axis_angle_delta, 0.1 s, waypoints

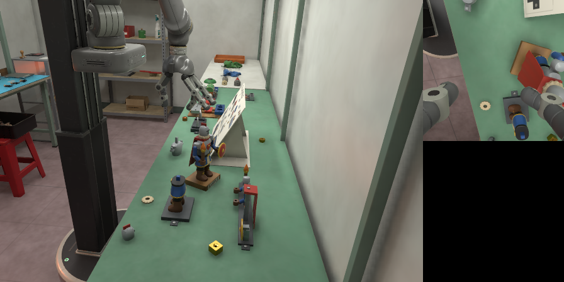R 372 -123 1089, -1 -3 -100, 99 -15 -1, 73, tips 0 -54 176, 30 125 157, 0 43 178, -30 121 160. Camera 639 -1185 1425, -12 91 -41, 99 14 3

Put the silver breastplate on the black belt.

position: -1.2 4.2 -2.4; rotation: 0.62 0.26 0.74 0.9; gripper: 6.6; thumb: 0.0 0.1 0.0; index: 0.0 0.0 0.0; middle: 0.0 -0.4 0.0; ring: 0.0 0.4 -0.4
